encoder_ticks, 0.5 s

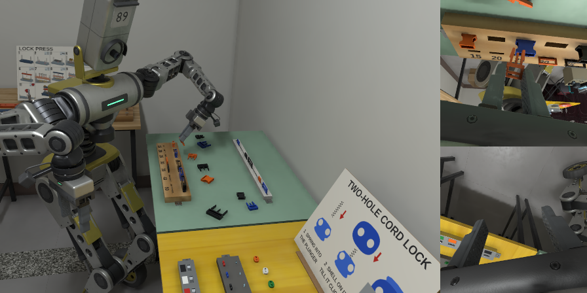R joints 138 77 -125 104 -78 99 -56, 381 -410 222, 0 0 -100, -98 17 0, 70. L joints 66 102 -83 131 -60 85 -120, 174 303 100, -41 -45 -79, 63 -77 11, 21. Torso joints 332. Base. Camera 995 -867 790, -43 78 -45, 86 51 7
3616,2924,627,3226,1162,3180,1415,70,2796,3212,1107,3538,1360,3017,688,21,332,0,0,2048

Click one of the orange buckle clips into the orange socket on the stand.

3617,2924,628,3226,1162,3181,1415,70,2745,3304,1023,3499,1397,3075,590,0,331,0,0,2048
